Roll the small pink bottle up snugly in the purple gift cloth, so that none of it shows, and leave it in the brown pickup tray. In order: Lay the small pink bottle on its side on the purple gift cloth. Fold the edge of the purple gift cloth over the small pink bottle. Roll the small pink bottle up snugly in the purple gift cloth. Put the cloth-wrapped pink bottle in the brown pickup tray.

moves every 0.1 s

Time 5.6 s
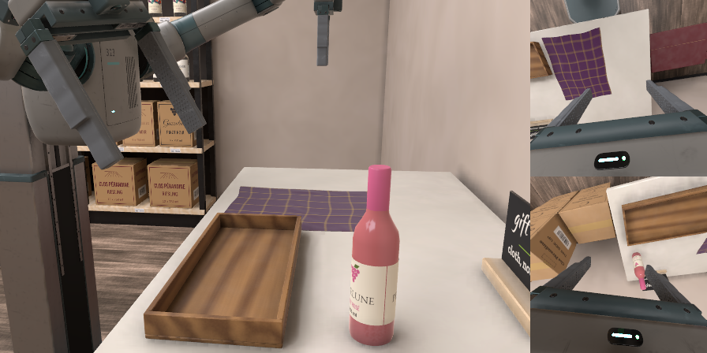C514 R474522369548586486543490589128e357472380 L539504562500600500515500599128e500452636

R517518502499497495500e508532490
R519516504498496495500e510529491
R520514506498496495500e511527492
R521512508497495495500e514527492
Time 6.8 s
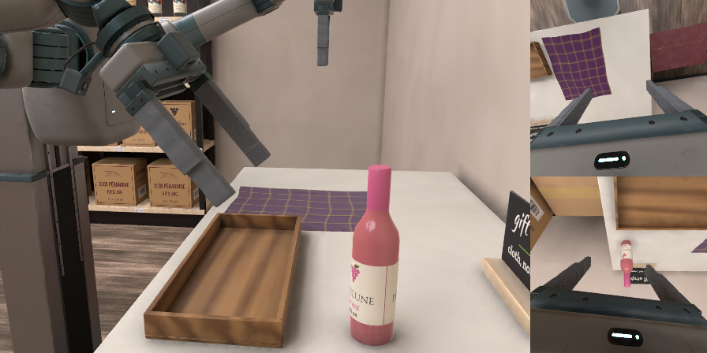C514 R496532376564576489526493596128e369493374 L539504562500600500515500599128e500452636

R518497512496495496500e516506496
R517496512496496497500e515504497
R515496511497496497500e515503496
R513496509497496497500e513502497
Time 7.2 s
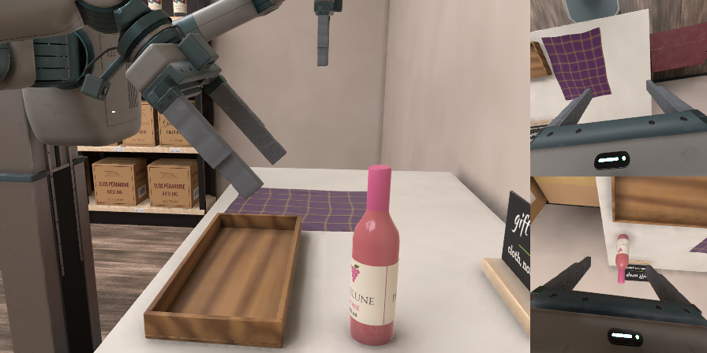C514 R502531380567573489521496598128e374495373 L539504562500600500515500599128e500452636

R512496508497496497500e512502497
R510496508497497498500e511501498
R508496507498498498500e510501498
R506496506498498499500e508501499
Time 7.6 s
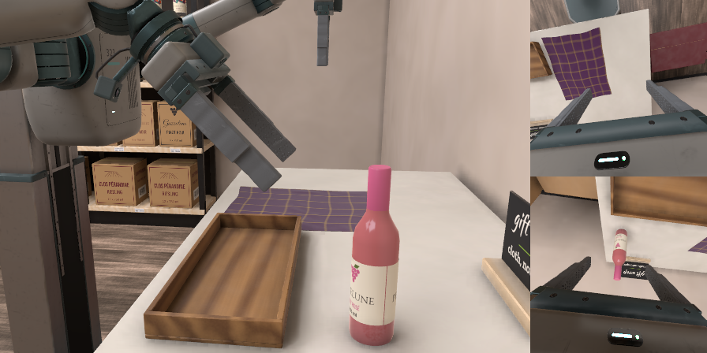C514 R506530382569571489517499599128e377496372 L539504562500600500515500599128e500452636

R505497505
R503497504499499499500
hold
hold
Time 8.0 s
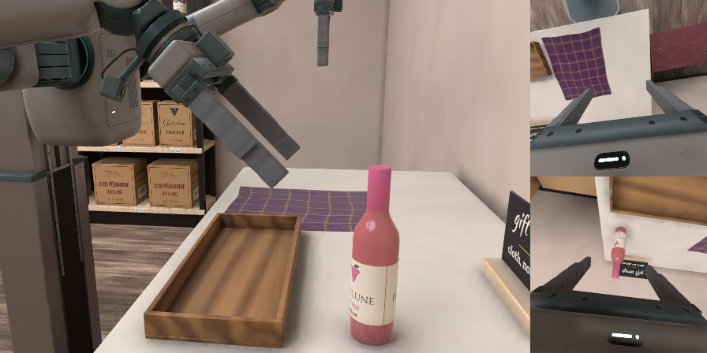C514 R507530383570571489516500599128e378496372 L539504562500600500515500599128e500452636

hold
R499499501
hold
hold
R498498502
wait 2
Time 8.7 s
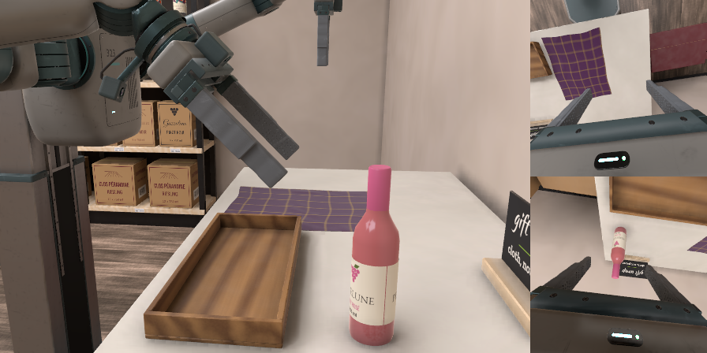C514 R507530383570571489516500599128e378496372 L539504562500600500515500599128e500452636

hold
hold
R507512500499500500481
R516527499499500500472
R527541497
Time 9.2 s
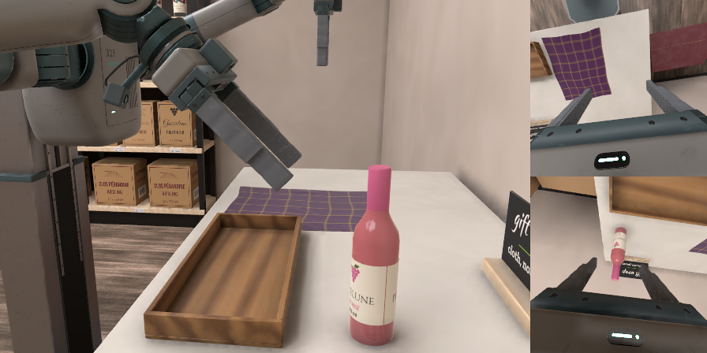C514 R509533383570571489516500599100e380496372 L539504562500600500515500599128e500452636

R534545496
R535542496
R530534497
R519521498e523502499
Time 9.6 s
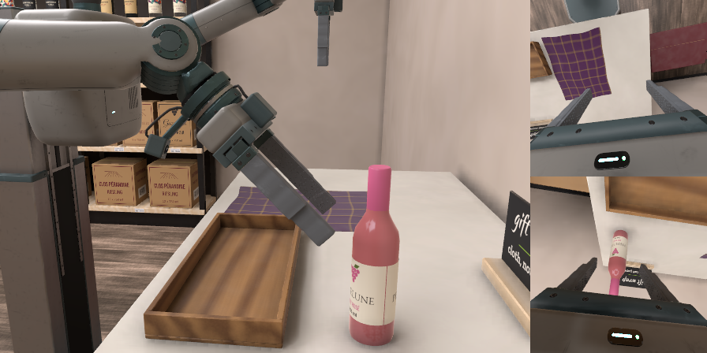C514 R521548381570571489516500599100e390498371 L539504562500600500515500599128e500452636

R509509500e513500499
Re506499499
hold
R499499501
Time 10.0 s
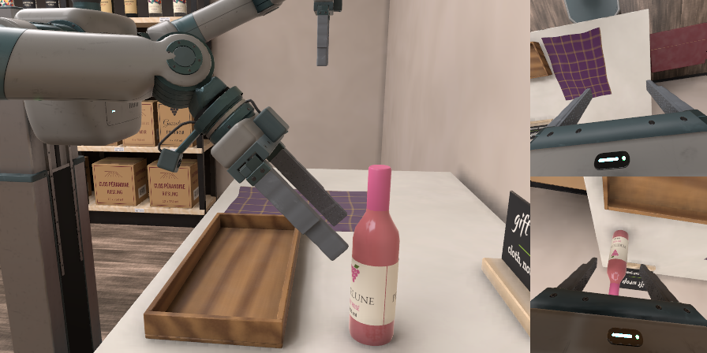C514 R523551380570571489516500599100e392498371 L539504562500600500515500599128e500451636

hold
hold
R508507499500500500495
R517516498500500500490
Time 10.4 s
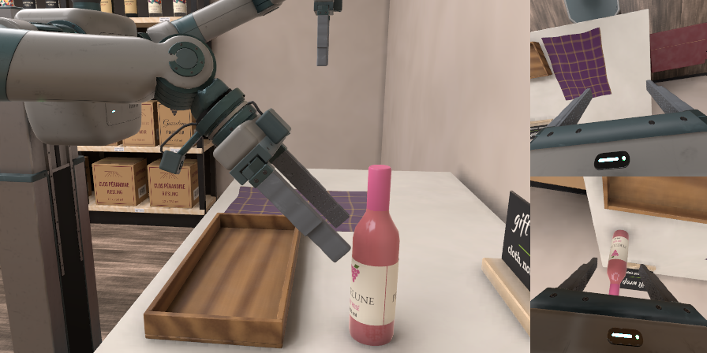C514 R524551380570571489516500599099e393498371 L539504562500600500515500599128e500451636

R524525497
R527527497500500500495
R526527497e531504502
R524524497
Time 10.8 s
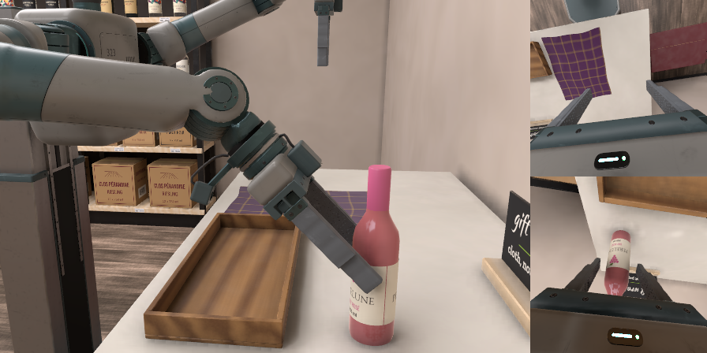C514 R534562379569571489516500599085e402500372 L539504562500600500515500599128e500452636

R516515499
hold
R501501500
R499499501500500500460
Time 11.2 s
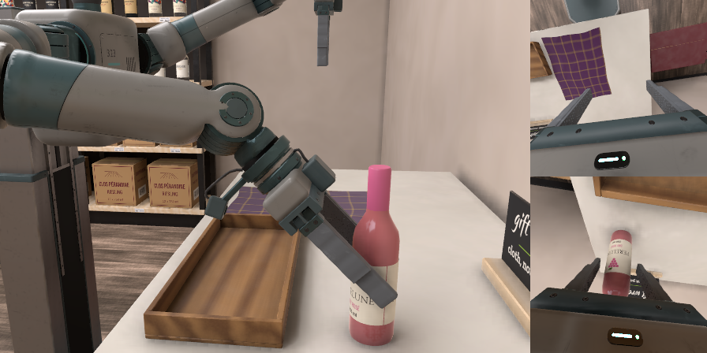C514 R537565378570571489516500599085e407500372 L539504562500600500515500599128e500452636

R499499501500500500460
R500498501500500500460
R500498502500500500460
R500497502500500500490
R499490502503503502490
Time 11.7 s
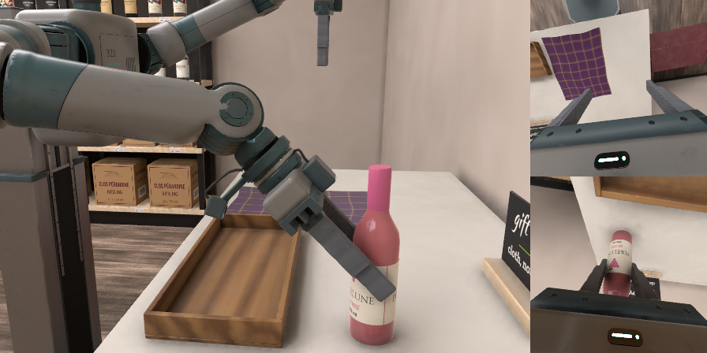C514 R536565378569571489516500599053e407500372 L539504562500600500515500599128e500452636

R499481502506506504490
R498470501509508506500
R497465502510509507500
R496465503510509507500
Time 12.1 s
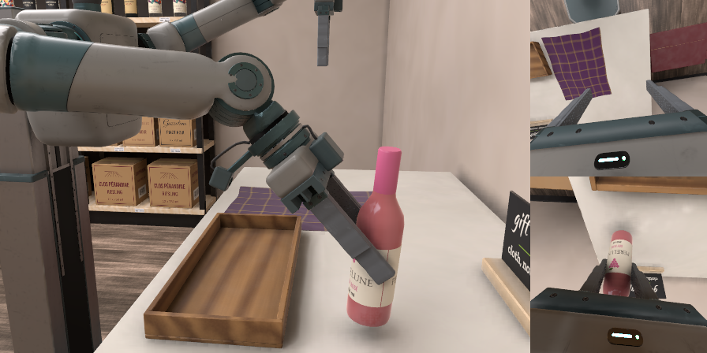C514 R536558378564576490524493597053e409498373 L539504562500600500515500599128e500452636

R496469503509508506500
R497480503506506504500
R498488502503503502500
hold
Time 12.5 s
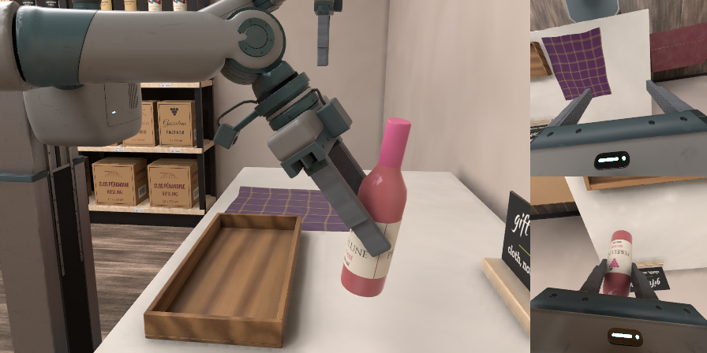C514 R536551379558581492532486594053e411496373 L539504562500600500515500599128e500452636

hold
R499497501
hold
R498498510502502501500 L495504501500504500492
R496499527507506504500 L489513499500512500500
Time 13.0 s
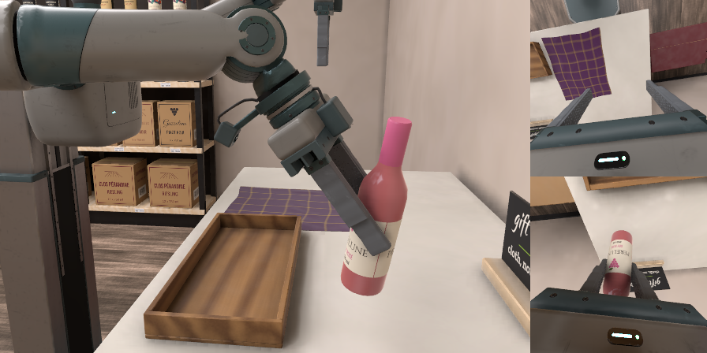C514 R536551379558581492533486593053e412496373 L539504562500600500516500599120e500452636

R495500544511510508500 L482521498500519500492
R494500556514512510500 L479525498500523500500
R494501562515513511500 L478525498499524500492
R493501564515514511500e532495509 L478526497499525500500
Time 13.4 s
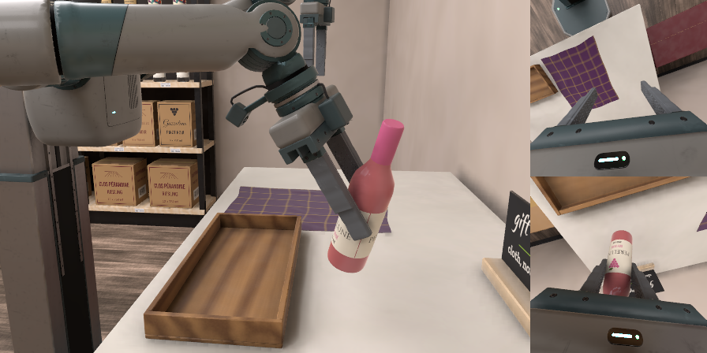C514 R534552395549587498546476586053e419495375 L533512561500600500539500592104e501456639

R493501564516514511500e532493510 L478526496500525500492
R493501564516514512500 L477526496500525500500
R492501564516514512500 L477526496500524500492
R493501565516514512500 L478526497500524500500e504513502
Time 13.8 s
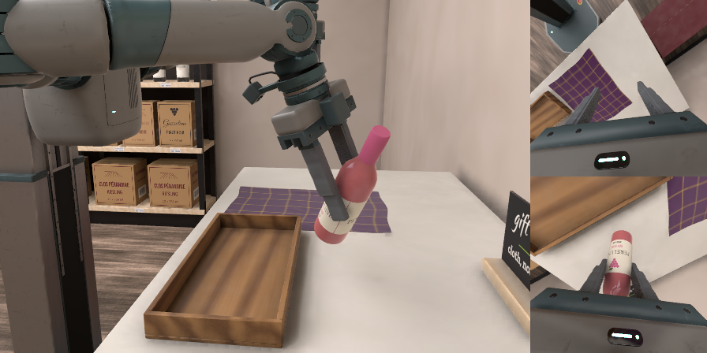C514 R532553416537593507563469571053e429493378 L526521559500600500564499577088e502462641

R493502565516514511500 L478526497500524501492
R493503565516513511500 L478526497500525501500
R493504565516513511500 L477527497499525500492
R494504565516514511500 L478526496499525500500
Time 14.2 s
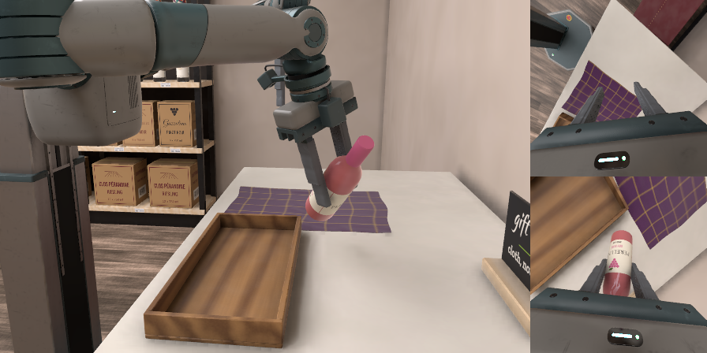C514 R531555438527594520577467554053e439494382 L519530557500600500583500555072e503466641

R494504566516514511500e530506516 L478526497499524500492
R494505566516514512500e528505516 L478526497500524500500
R494506565516514512500e528507516 L477526496500524500492
R494507564516514511500e525510516 L477526496500525500500
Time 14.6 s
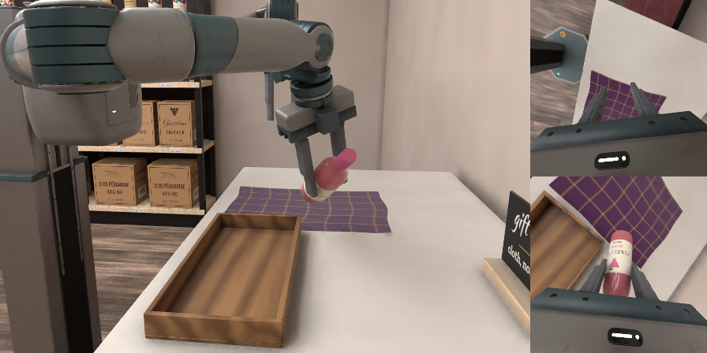C514 R529558460518592534589470534053e448496387 L511539556500600500596500530055e505472641

R495508564516514511500e524513516 L478526496500525500492
R494509565517514511500 L478526496500524500500
R495509565517514511500 L478526496500524500492
R495509565516514511500 L478526496500524501500
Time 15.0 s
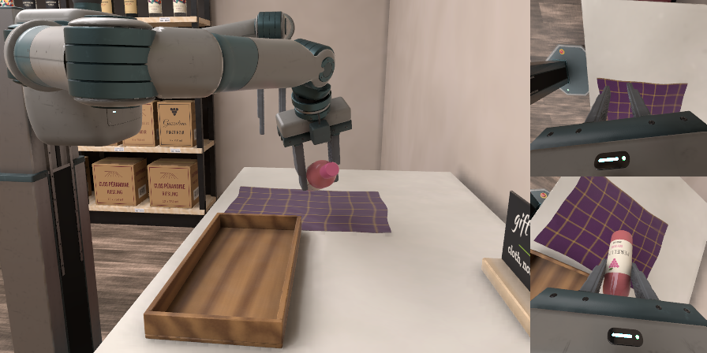C514 R528561482513587548597478513053e456501392 L504548555501600500600499501039e507477639

R495509564516514511500 L481521497500520501500
R495509565516514511500e521522520 L488513499
R496511563516513511500e520522520 L494505500499505500500
R496514560516513510500e519524521
